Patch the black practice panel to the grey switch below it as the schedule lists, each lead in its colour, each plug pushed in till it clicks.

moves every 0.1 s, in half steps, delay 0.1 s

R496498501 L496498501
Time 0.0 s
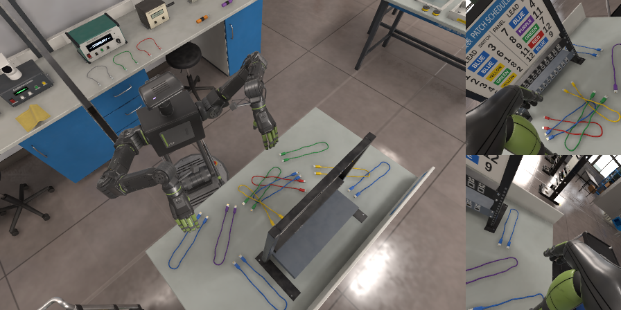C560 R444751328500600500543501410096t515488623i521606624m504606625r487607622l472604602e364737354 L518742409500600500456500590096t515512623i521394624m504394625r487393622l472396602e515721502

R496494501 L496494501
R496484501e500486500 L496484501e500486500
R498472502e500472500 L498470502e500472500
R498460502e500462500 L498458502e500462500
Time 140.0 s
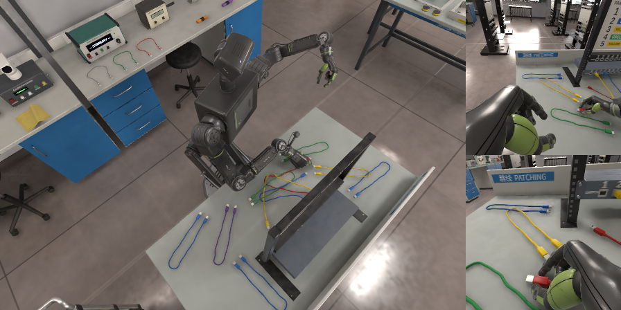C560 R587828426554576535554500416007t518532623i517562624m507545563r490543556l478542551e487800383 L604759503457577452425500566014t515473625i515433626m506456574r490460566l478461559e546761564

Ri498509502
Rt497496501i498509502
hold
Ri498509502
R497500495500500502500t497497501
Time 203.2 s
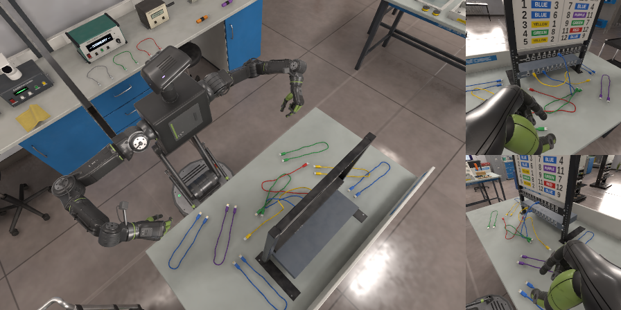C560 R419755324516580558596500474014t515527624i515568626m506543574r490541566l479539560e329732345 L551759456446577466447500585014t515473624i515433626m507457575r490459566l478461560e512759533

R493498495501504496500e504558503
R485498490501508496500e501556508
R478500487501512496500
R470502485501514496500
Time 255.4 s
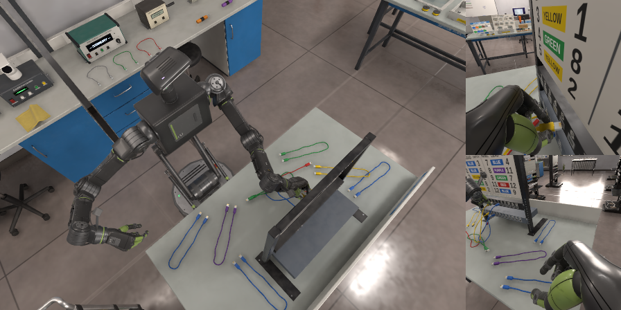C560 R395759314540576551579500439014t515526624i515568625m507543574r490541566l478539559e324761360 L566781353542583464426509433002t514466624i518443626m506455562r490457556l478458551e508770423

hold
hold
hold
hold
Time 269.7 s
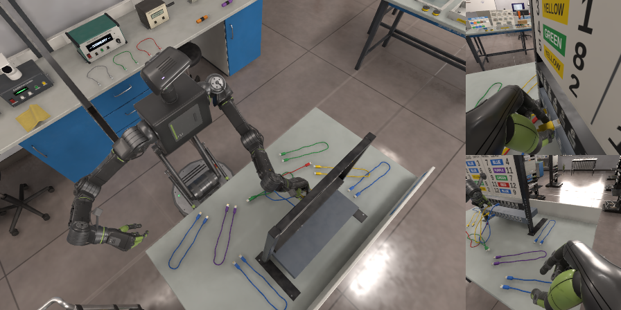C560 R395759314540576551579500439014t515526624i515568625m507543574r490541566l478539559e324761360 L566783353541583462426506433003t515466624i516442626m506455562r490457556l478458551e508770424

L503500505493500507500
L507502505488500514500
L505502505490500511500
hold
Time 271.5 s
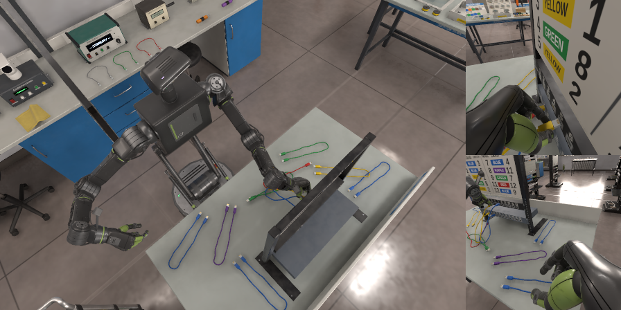C560 R395759314540576551579500439014t515526624i515568625m507543574r490541566l478539559e324761360 L567783352535584458426497433003t514466624i516442626m506455562r490457556l478458551e508770424

Lt503489496
hold
hold
L502498500
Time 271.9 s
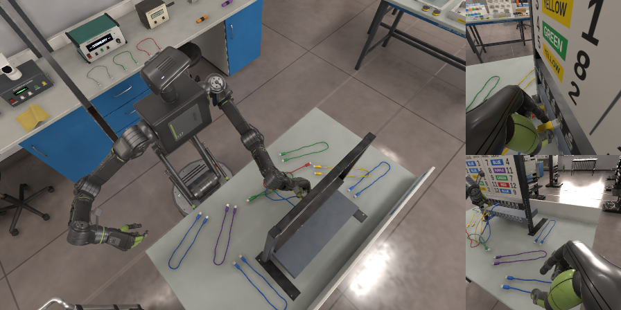C560 R395759314540576551579500439014t515526624i515568625m507543574r490541566l478539559e324760360 L567783352535584458426497433003t514466624i516442626m506455562r490457556l478458551e508769424

L499498504
L499496504
L500496502
L500494500
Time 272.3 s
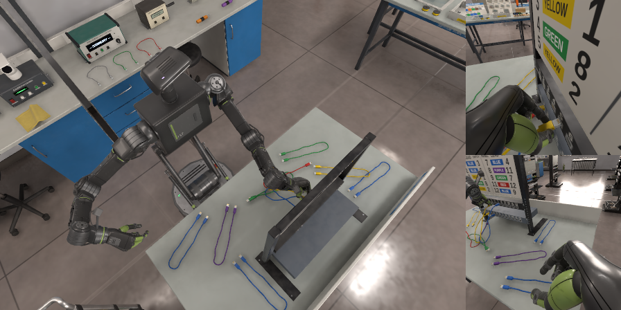C560 R395759314540576551579500439014t515526624i515568625m507543574r490541566l478539559e324760360 L567782352535583457426497433003t516466624i516442626m506455562r490457556l478458551e508770424

hold
L502496500
L504498499
hold
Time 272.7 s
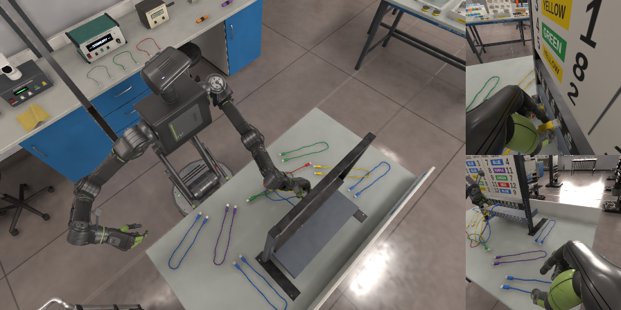C560 R395759314540576551579500439014t515526624i515568625m507543574r490541566l478539559e324761360 L567782352535584458426497433003t515466624i516442626m506455562r490457556l478458551e508769423

L502498500
hold
hold
L499500504
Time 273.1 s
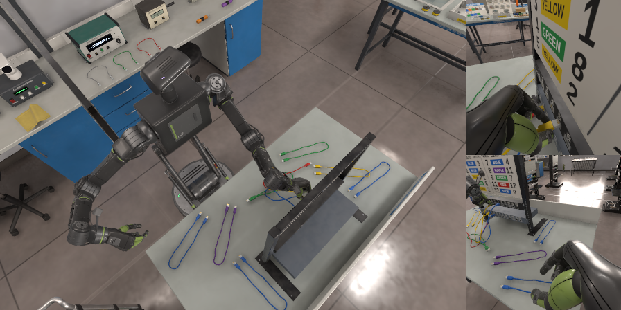C560 R395759314540576551579500439014t515526624i515568625m507543574r490541566l478539559e324761360 L567782352535584458426497433003t515466624i516442626m506455562r490457556l478458551e508769423

L499500506
L499502506
L499502506
L501502506
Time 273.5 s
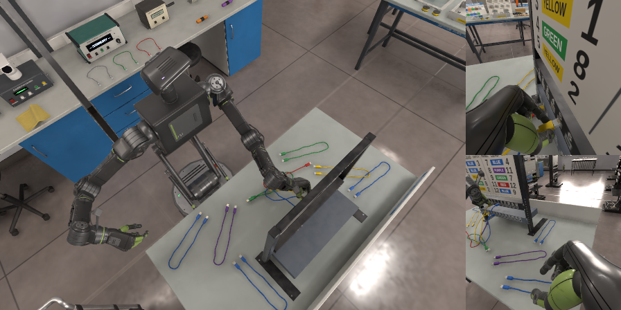C560 R395759314540576551579500439014t515526624i515568625m507543574r490541566l478539559e324761360 L567783352535583457426497433003t516466624i516442626m506455562r490457556l478458551e508770424

hold
L501502504
hold
L504500503
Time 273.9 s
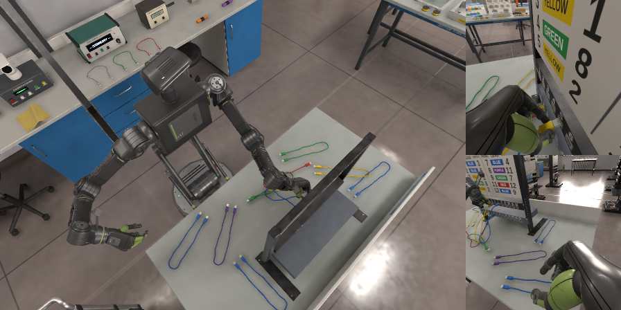C560 R395759314540576551579500439014t515526624i515568625m507543574r490541566l478539559e324761360 L567783352535583457426497433003t516466624i516442626m506455562r490457556l478458551e508770424

L504498499
hold
hold
hold
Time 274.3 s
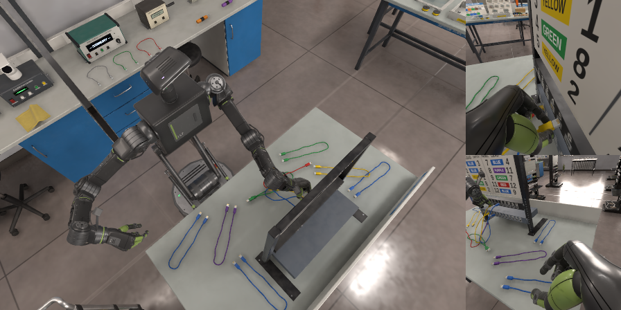C560 R395759314540576551579500439014t515526624i515568625m507543574r490541566l478539559e324761360 L567783352535583457426497433003t515466624i516442626m506455562r490457556l478458551e508770424

hold
hold
L497498504503500496500
L495498505507500493500
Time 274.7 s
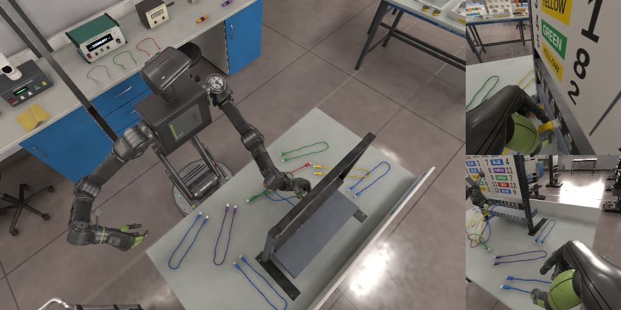C560 R395759314540576551579500439014t515526624i515568625m507543574r490541566l478539559e324760360 L567783352536583458426498433003t515466624i516442626m506455562r490457556l478458551e508770424

L495500507507500491500
L495498507507500491500
L495498507505500495500
hold
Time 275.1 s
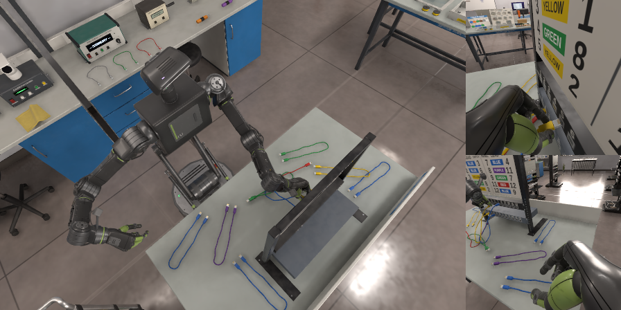C560 R395759314540576551579500439014t515526624i515568625m507543574r490541566l478539559e324761360 L566783353541583462426506433003t516466624i516442626m506455562r490457556l478458551e508771424

hold
hold
L502494502
L500492502
hold
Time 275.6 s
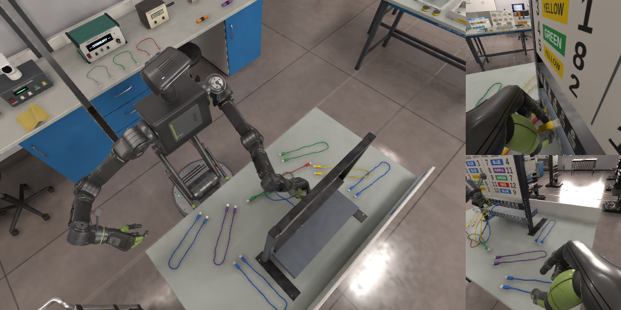C560 R395759314540576551579500439014t515526624i515568625m507543574r490541566l478539559e324761360 L566783353541583463426506433003t516466624i516442626m506455562r490457556l478458551e508770424

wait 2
L502496502
hold
L502496500
L502498498
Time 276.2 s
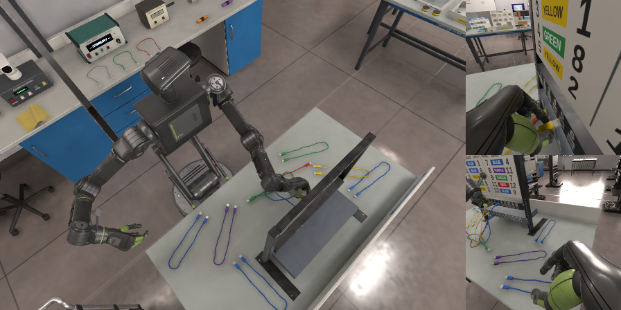C560 R395759314540576551579500439014t515526624i515568625m507543574r490541566l478539559e324761360 L567783353541583463426506433003t516466624i516442626m506455562r490457556l478458551e508770424

L505498497
L504498499
hold
L502496500
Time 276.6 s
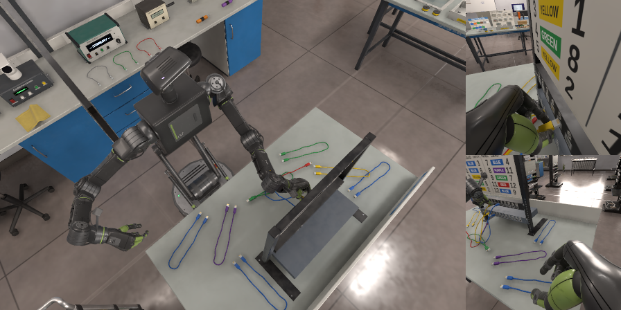C560 R395759314540576551579500439014t515526624i515568625m507543574r490541566l478539559e324761360 L567783352541583463426506433003t515466624i516442626m506455562r490457556l478458551e508769423

hold
hold
L499496504503500494500
L497496506505500491500
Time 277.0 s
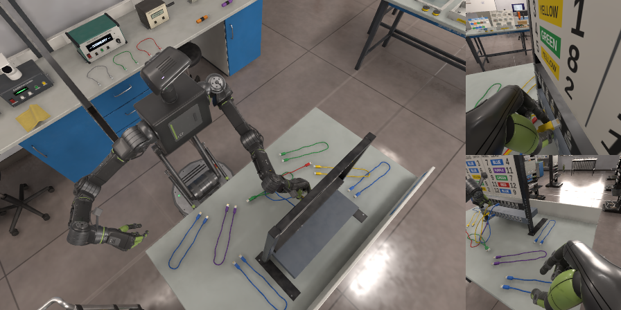C560 R395759314540576551579500439014t515526624i515568625m507543574r490541566l478539559e324760360 L567783352541583463426507433003t515466624i516442626m506455562r490457556l478458551e508769423

L495498505507500491500
L493498507507500493500
hold
hold
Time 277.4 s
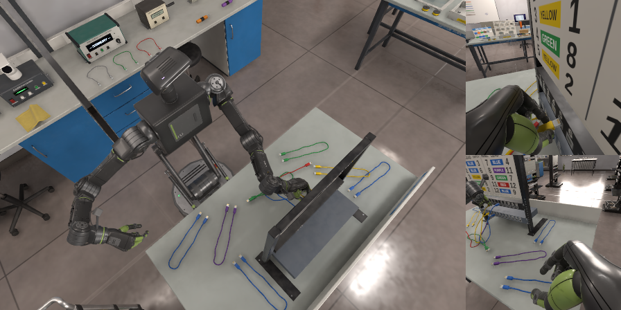C560 R395759314540576551579500439014t515526624i515568625m507543574r490541566l478539559e324761360 L566782353546582467427515434003t516466624i516442626m506455562r490457556l478458551e507770423

hold
hold
L501500504
L501502504
L501504504
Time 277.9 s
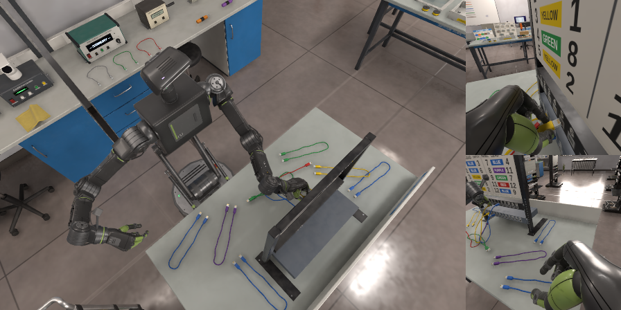C560 R395759314540576551579500439014t515526624i515568625m507543574r490541566l478539559e324761360 L566783353546583467427515434003t516466624i516442626m506455562r490457556l478458551e507770423

hold
hold
hold
L504496501
L506496499
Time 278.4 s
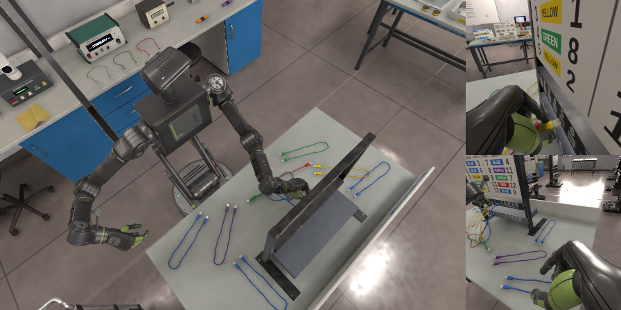C560 R395759314540576551579500439014t515526624i515568625m507543574r490541566l478539559e324761360 L567783353546583467427515434003t516466624i516442626m506455562r490457556l478458551e507770423

L507498497
L505498497
L505498497
hold
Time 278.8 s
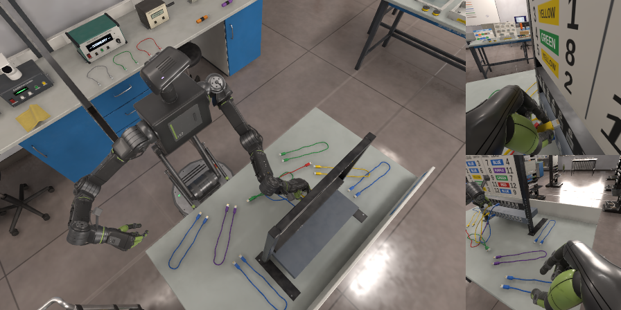C560 R395759314540576551579500439014t515526624i515568625m507543574r490541566l478539559e324760360 L567783353546583468427515433003t515466624i516442626m506455562r490457556l478458551e507769422

hold
L502498500
L500496502
L500496502
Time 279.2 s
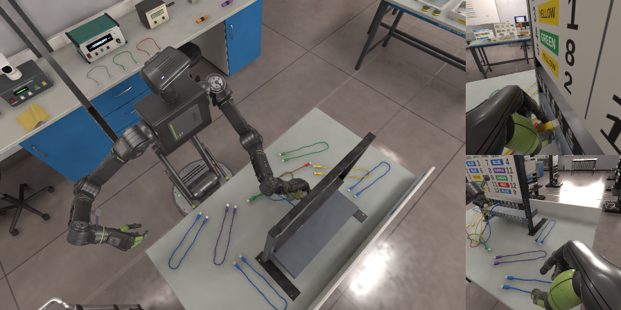C560 R395759314540576551579500439014t515526624i515568625m507543574r490541566l478539559e324760360 L567783353546583467427514434003t515466624i516442626m506455562r490457556l478458551e507769423

L500496502
L498494500
hold
L502496498
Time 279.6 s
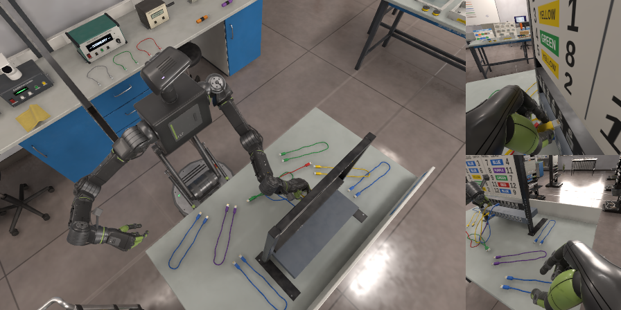C560 R395759314540576551579500439014t515526624i515568625m507543574r490541566l478539559e324760360 L567783352546583467427514434003t515466624i516442626m506455562r490457556l478458551e507769422

L505500497
Lt504489497
L504498499
hold
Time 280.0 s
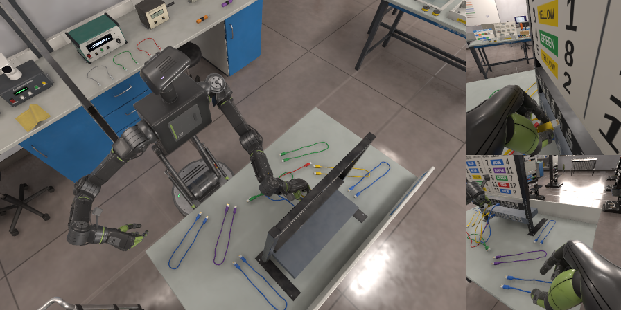C560 R395759314540576551579500439014t515526624i515568625m507543574r490541566l478539559e324760360 L567783352546583468427515433003t515466624i516442626m506455562r490457556l478458551e507769422

hold
hold
L502498500
L499496504e506500503
